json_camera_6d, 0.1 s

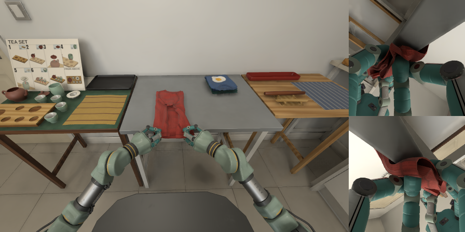R 45 62 642, -65 -38 66, -65 73 -22, 18, tips 0 2 138, 29 15 149, 17 -3 129. L -64 67 641, 61 -39 69, -68 -70 20, 14, tips 0 0 138, 26 -14 149, 15 1 128. Base. Camera 484, 0 -74 -67
{"right": {"position": [0.045, 0.062, 0.642], "rotation": [0.398, 0.570, 0.719, -0.650, 0.728, -0.217], "gripper": 0.018, "thumb": [0.000, 0.002, 0.138], "index": [0.029, 0.015, 0.149], "middle": [0.017, -0.003, 0.129]}, "left": {"position": [-0.064, 0.067, 0.641], "rotation": [-0.403, 0.593, 0.697, -0.682, -0.703, 0.204], "gripper": 0.014, "thumb": [0.000, 0.000, 0.138], "index": [0.026, -0.014, 0.149], "middle": [0.015, 0.001, 0.128]}, "base": [0.000, 0.000, 0.000]}

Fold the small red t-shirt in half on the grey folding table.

{"right": {"position": [0.045, 0.055, 0.635], "rotation": [0.389, 0.556, 0.735, -0.655, 0.728, -0.204], "gripper": 0.020, "thumb": [0.000, 0.014, 0.131], "index": [-0.018, -0.010, 0.118], "middle": [0.018, -0.011, 0.127]}, "left": {"position": [-0.064, 0.056, 0.634], "rotation": [-0.393, 0.573, 0.719, -0.687, -0.703, 0.184], "gripper": 0.015, "thumb": [0.000, -0.009, 0.132], "index": [-0.020, 0.012, 0.117], "middle": [0.013, 0.008, 0.129]}, "base": [0.000, 0.000, 0.000]}
